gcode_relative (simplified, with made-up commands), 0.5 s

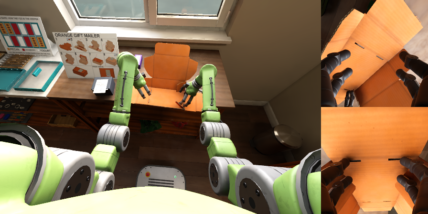R 586 -106 24, 2 36 -93, -100 8 1, 86, tips 18 -50 146, 18 52 146, -18 50 147, -18 -50 146. L 570 152 110, 24 -10 -96, 81 57 14, 83, tips 18 50 147, 18 -49 147, -18 -49 147, -18 50 147. Base. Head 4 59. Camera 96 6 700, 52 4 -86, 8 -100 0

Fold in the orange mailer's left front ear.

T1 G91 G1 X-0.3 Y0.1 Z0.2 A0.0 B0.0 C0.0 S70.6
T1 M100 (index) 0.0 -1.2 -0.8
T1 M100 (ring) 0.0 0.7 1.2
T2 G91 G1 X-29.1 Y27.3 Z-1.9 A4.7 B-1.4 C-19.9 S83.9
